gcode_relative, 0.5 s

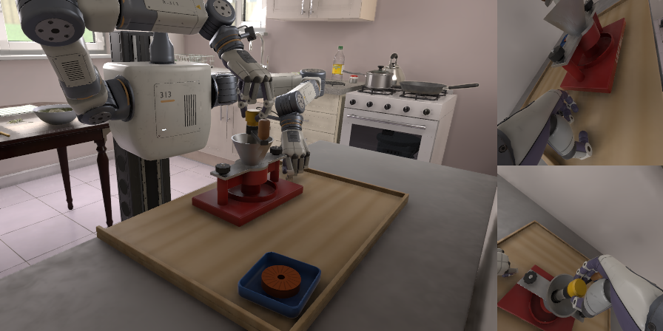R 463 -29 1055, 1 0 -100, 100 10 1, 26, tips 13 25 124, 25 66 125, 6 67 125, -10 42 56, -22 41 51. L 426 158 839, 1 -1 -100, -76 65 -1, 25, tips 16 -19 107, 17 -74 108, 6 -44 74, -10 -40 66, -22 -39 60. Base. Camera 1004 -589 1210, -66 67 -34, 70 71 3

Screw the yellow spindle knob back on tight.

T1 G91 G1 X0.8 Y0.6 Z0.5 A0.1 B0.2 C6.1 S38.7
T1 M100 (thumb) -7.3 -29.3 7.1
T1 M100 (index) 2.3 18.5 3.3
T1 M100 (middle) 0.7 19.8 5.0
T1 M100 (ring) 0.2 -0.5 2.6
T1 M100 (little) -0.7 0.1 2.0
T2 G91 G1 X0.0 Y0.0 Z0.0 A0.0 B0.0 C0.0 S24.8
